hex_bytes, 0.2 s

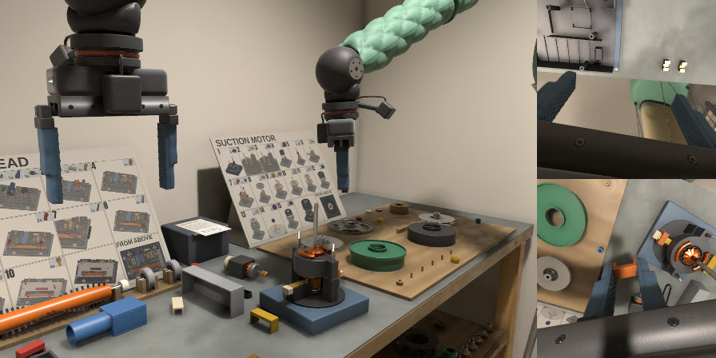R 146 168 874, 7 100 -1, -19 0 -98, 25. L -164 99 488, 0 100 0, 79 0 62, 110. Base. Camera 1204, 0 18 98, 100 -1 0

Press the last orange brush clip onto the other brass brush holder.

6FD9DA74181A7E6541FFF800800800800800800000800800800
